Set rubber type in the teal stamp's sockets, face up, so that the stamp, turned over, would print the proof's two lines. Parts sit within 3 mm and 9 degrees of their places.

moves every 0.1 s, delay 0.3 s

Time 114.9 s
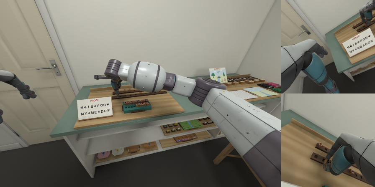C531 R464588395498599512489488599005t522539653i524574655m509554581e582555336 L390553312500600500528500404119t522514652i530370654m506370654e338555205 E484531

R538504470501500500500e541503486
R536507471e537502486
R531510475
R523512481500500500500
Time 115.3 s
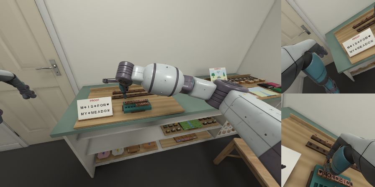C531 R480588382497599514489486598005t522539653i524574655m509555580e599556331 L390553312500600500528500404119t522514652i530370654m506370654e338555205 E484531

R513511489
R506510496
R501507499
hold
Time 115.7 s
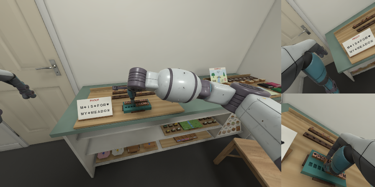C531 R490591374497599516489484598005t522539653i524574655m509555580e609558327 L390553311500600500528500404119t522514652i530370654m506370654e338555205 E484531

hold
hold
R500503500
R500506500
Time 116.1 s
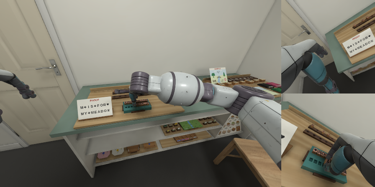C531 R492594372497599515489484598005t522539653i524574655m509555580e610559326 L390553311500600500528500404119t522514652i530370654m506370654e339555205 E484531

R500507500
R500506500
R500505500t502511497m500501499
R500505500
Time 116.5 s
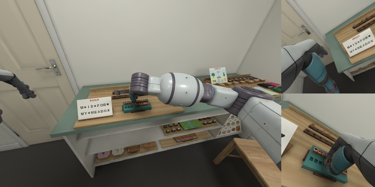C531 R492596372497599515489485598005t522539653i524574655m509555580e610560326 L390553311500600500528500404119t522514652i530370654m506370654e339555205 E484531

hold
hold
hold
Rt502508498i501493498
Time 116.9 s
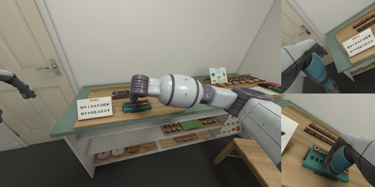C531 R492598372497599515489485598006t522539653i524574655m509556579e610561326 L390553311500600500528500404119t522514652i530370654m506370654e339555205 E484531

R501500499t500503499i500498499
Rt500499500i500501500
hold
Rt500499500
Rt500499500i500501500
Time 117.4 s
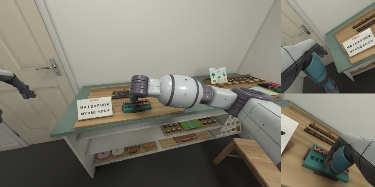C531 R492598372497599515489485598007t522539653i524576655m509556579e611561326 L390553311500600500528500404119t522514652i530370654m506370654e339555205 E484531

R500498500t500497500i499503500
R500495500t500496500i499504500
R500490500t500498500m500499502
R499487502i500502500m500498505e498491502
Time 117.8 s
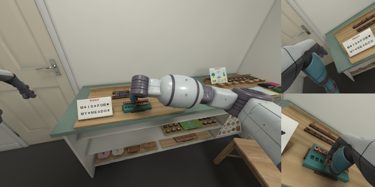C531 R492598372497599515489485598009t522537653i524577655m509556579e611561326 L390553311500600500528500404119t522514652i530370654m506370654e339555205 E484531

R497486512m500496507e493489504
R494487525499500499500i500501500m500499508e490491506
R491491537e485494508
R489495545499500500500m500501503e483496508
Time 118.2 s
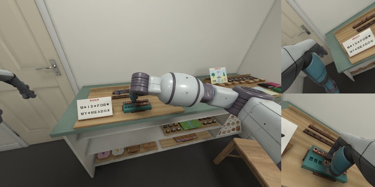C531 R492594373497599515489484598013t521534653i523580655m509555581e610559326 L390553312500600500528500404119t522514652i530370654m506370654e339555205 E484531

R488497549499500500500m500500503e480497509
R488497550499500500500m500500503e478497509
R488500549e476498509
R489501549500500500500m499501502e474498509
